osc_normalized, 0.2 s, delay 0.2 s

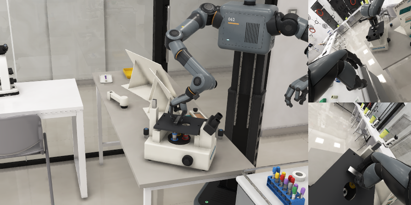R 612 -150 209, 2 2 -100, 16 -99 -2, 12, tips 17 32 123, 25 60 125, 6 60 124, -14 42 57. L 480 356 352, 0 -2 -100, -73 69 -1, 45, tips 17 -16 123, 26 -78 125, 6 -78 124, -13 -40 67. Base. Camera 2276 550 1059, -82 -41 -39, -45 89 2

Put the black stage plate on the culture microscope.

[0.002, 0.000, -0.032, 0.000, 0.000, 0.000, 1.00, 0.000, 0.000, 0.000, 0.000, 0.000, 0.000, 0.000, 0.000, 0.000, 0.000, 0.000, 0.000, 0.000, 0.000, 0.000, 0.000, 0.000, 0.000, 0.06, 0.000, 0.000, 0.000, 0.000, 0.000, 0.000, 0.000, 0.000, 0.000, 0.000, 0.000, 0.000, 0.000, 0.000, 0.000]
